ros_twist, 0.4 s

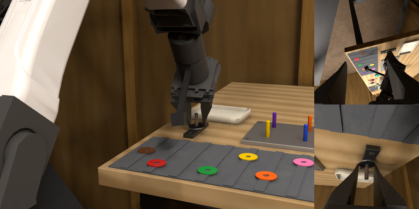R 477 29 22, 45 42 -78, -67 74 1, 28. L 214 166 182, 40 -37 -84, 82 54 16, 75. Camera 53 -624 249, 45 86 -24, 88 -47 -3

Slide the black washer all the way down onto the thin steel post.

right_twist: {linear: {x: 0.000, y: 0.000, z: -0.001}, angular: {x: 0.00, y: 0.00, z: 0.00}}
right_gripper: {position: 0.042}
left_twist: {linear: {x: 0.000, y: 0.000, z: 0.000}, angular: {x: 0.00, y: 0.00, z: 0.00}}
left_gripper: {position: 0.075}
